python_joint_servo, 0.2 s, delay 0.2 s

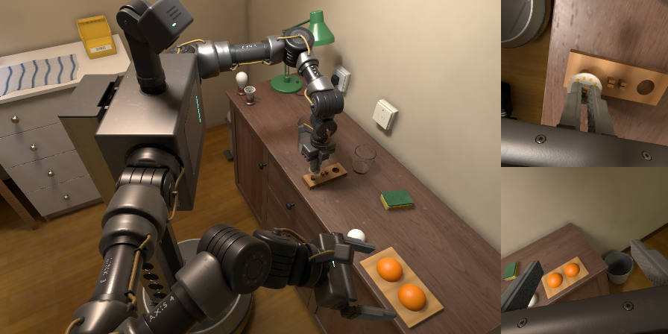R joints -4 100 26 137 -54 -25 -45, 509 -438 423, 91 4 -42, 4 -100 -1, 110. L joints 93 19 -110 96 -70 1 103, 518 150 88, 0 0 -100, 90 43 0, 9. Torso joints 758. Base. Camera 298 -701 984, -2 69 -72, 100 1 -1
right.servo_j([-0.065, 1.737, 0.462, 2.391, -0.941, -0.444, -0.790])
right.gripper.move(0.110)
left.servo_j([1.621, 0.331, -1.925, 1.684, -1.230, 0.009, 1.794])
left.gripper.move(0.009)
torso.move(0.758)
base.move(0.000, 0.000, 0.000)

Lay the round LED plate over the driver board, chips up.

right.servo_j([-0.061, 1.734, 0.462, 2.393, -0.946, -0.443, -0.790])
left.servo_j([1.685, 0.331, -1.940, 1.718, -1.229, 0.057, 1.825])
left.gripper.move(0.007)
